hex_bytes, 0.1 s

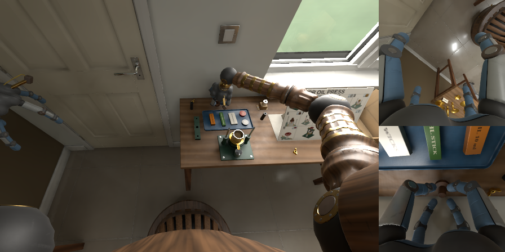R 187 809 715, -1 95 31, -73 -22 64, 45, tips 0 -33 179, 31 0 179, 0 32 179, -32 0 179. L -630 539 362, 0 100 0, 100 0 5, 195, tips 0 110 179, 110 0 179, 0 -110 179, -110 0 179. Base. Camera 855, 0 84 54, 100 0 0

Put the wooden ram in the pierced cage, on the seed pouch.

800800800800800800C50800800800800800800800800800800800800800800800800800800000800800800800800800800800800800800800800800800
